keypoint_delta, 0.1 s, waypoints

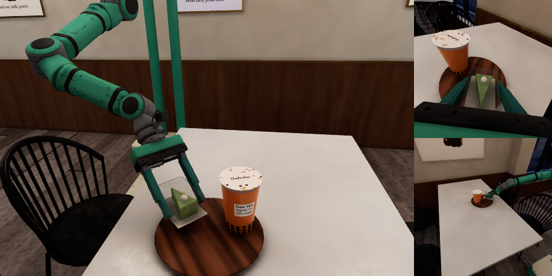R -66 428 533, 44 64 -62, -82 0 -58, 80. Camera 1249, -1 43 90, 100 3 0

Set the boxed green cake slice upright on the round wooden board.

R512502473495501496503500502
